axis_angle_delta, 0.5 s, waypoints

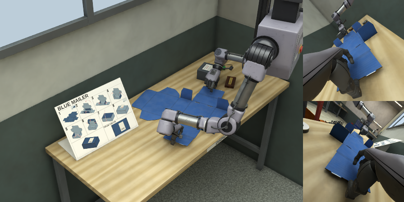R 403 -266 16, 2 17 -98, 7 98 17, 30, tips 15 15 109, 24 76 110, 5 44 74, -11 40 66, -27 37 60. L 402 266 14, 2 -18 -98, -7 98 -18, 30, tips 15 -15 109, 24 -76 109, 5 -44 75, -11 -40 67, -27 -37 59. Base. Camera -286 1792 1451, 39 -71 -58, -88 -48 -1

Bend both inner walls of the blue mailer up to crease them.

right position: -0.1 2.6 4.6; rotation: 0.98 0.18 0.05 0.9; gripper: 2.6; thumb: 0.0 0.5 -0.2; index: 0.0 0.1 0.1; middle: 0.0 0.0 0.1; ring: 0.0 0.0 0.0; little: 0.0 0.0 -0.1
left position: 0.0 -2.6 4.7; rotation: -0.96 -0.28 -0.02 0.9; gripper: 2.6; thumb: 0.1 -0.5 -0.2; index: 0.0 0.0 0.0; middle: 0.0 0.0 -0.1; ring: 0.0 0.0 -0.1; little: 0.0 0.0 0.0
base: 0.0 0.0 0.0
